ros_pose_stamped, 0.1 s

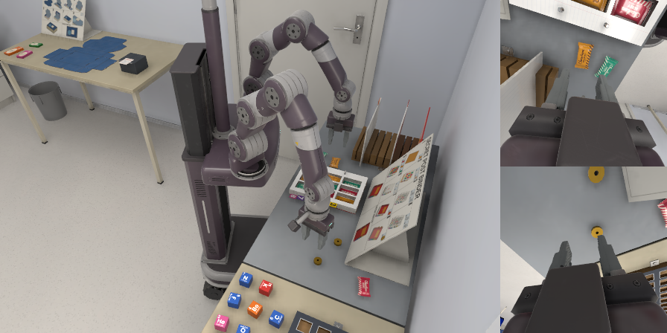R 282 -409 83, 1 -1 -100, 82 -57 1, 46. L 378 52 111, 0 -1 -100, -97 25 0, 46. Base. Camera 211 -1128 1016, -12 74 -66, 99 11 -5
right_pose: {position: {x: 0.2818, y: -0.4091, z: 0.0832}, orientation: {x: 0.887, y: 0.461, z: 0.001, w: 0.004}}
right_gripper: {position: 0.0461}
left_pose: {position: {x: 0.3782, y: 0.0520, z: 0.1107}, orientation: {x: 0.612, y: -0.791, z: 0.002, w: 0.004}}
left_gripper: {position: 0.0461}
base: {forward: 0.0000, left: 0.0000, turn_left: 0.000}

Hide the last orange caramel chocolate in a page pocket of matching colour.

right_pose: {position: {x: 0.2817, y: -0.4092, z: 0.0832}, orientation: {x: 0.887, y: 0.461, z: 0.002, w: 0.004}}
left_pose: {position: {x: 0.3776, y: 0.0515, z: 0.1140}, orientation: {x: 0.612, y: -0.791, z: 0.002, w: 0.003}}
base: {forward: -0.0001, left: 0.0001, turn_left: 0.000}
